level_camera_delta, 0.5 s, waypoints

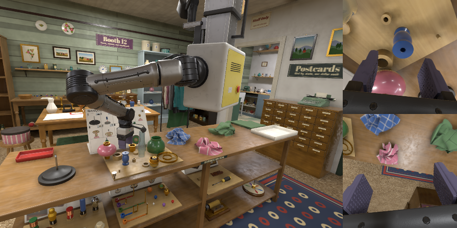R 186 -62 1402, 0 100 0, 58 0 81, 94. L -234 394 886, 0 100 0, -26 0 -96, 62. Base. Camera 524, 1 23 97, 100 -6 0

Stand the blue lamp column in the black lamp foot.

R500499500 L499554495500499500500 B500500500
